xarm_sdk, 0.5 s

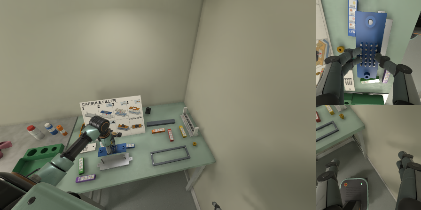R 297 -246 162, 68 0 -73, 0 -100 0, 126, tips 0 -75 146, 12 74 147, -12 74 147. L 397 416 119, 1 1 -100, -86 -51 -1, 28, tips 0 23 145, 12 -22 146, -12 -23 146. Base. Camera 130 28 823, 70 23 -67, 32 -95 0
right.set_servo_cartesian([297.4, -246.3, 162.3, 179.8, -42.9, 0.3])
right.set_gripper_position(850)
right.move_thumb(0.0, -74.9, 145.6)
right.move_index(11.5, 73.7, 146.7)
right.move_middle(-11.5, 73.7, 146.7)
left.set_servo_cartesian([397.0, 416.4, 119.3, -179.6, 0.1, -59.3])
left.set_gripper_position(189)
left.move_thumb(0.0, 22.5, 144.7)
left.move_index(11.5, -22.5, 146.2)
left.move_middle(-11.5, -22.9, 146.2)
base.move(0.0, 0.0, 0.0)

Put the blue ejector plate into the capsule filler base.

right.set_servo_cartesian([297.0, -246.6, 162.3, 179.8, -42.9, 0.3])
right.move_index(11.5, 73.6, 146.8)
right.move_middle(-11.5, 73.6, 146.8)
left.set_servo_cartesian([364.6, 401.6, 99.3, -179.3, 0.2, -59.3])
left.set_gripper_position(90)
left.move_thumb(0.0, 0.9, 135.9)
left.move_index(11.5, -4.5, 140.2)
left.move_middle(-11.5, -4.9, 140.2)
base.move(0.0, -0.1, 0.0)
